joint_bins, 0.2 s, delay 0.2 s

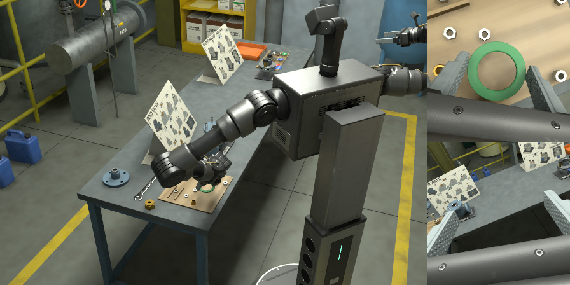R joints 91 125 -63 123 -35 38 -82, 333 -521 1394, 82 49 -29, 50 -87 -4, 110. L joints 8 66 -75 131 22 -66 -107, 324 355 870, 51 8 -86, 16 -99 0, 74. Torso joints 870. Base. Camera -1101 979 2118, 76 -35 -55, -42 -91 0

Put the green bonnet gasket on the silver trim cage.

128 128 129 128 128 128 128 255 184 124 90 132 59 126 209 149 127 128 128 128
